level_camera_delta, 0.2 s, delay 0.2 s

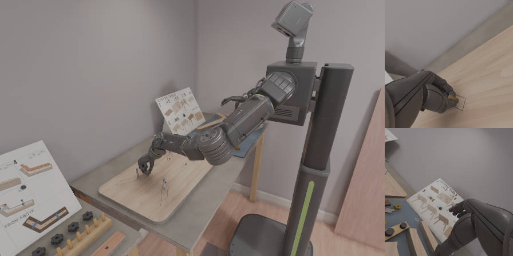R 234 416 1302, -50 86 12, -83 -52 20, 81, tips 13 -10 103, 18 89 104, 3 90 105, -11 90 102, -24 88 86. L -214 563 807, -1 100 0, 97 0 -23, 1, tips 13 -33 104, 20 -48 105, 6 -46 105, -9 -36 47, -18 -35 43. Base. Camera 605, 0 39 92, 100 1 0

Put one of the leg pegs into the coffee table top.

R500500500500500500500i500500500m500500500r500500500 L500510500500500500499t501493498i498508497m500500500r500501500l500500500 B500500500
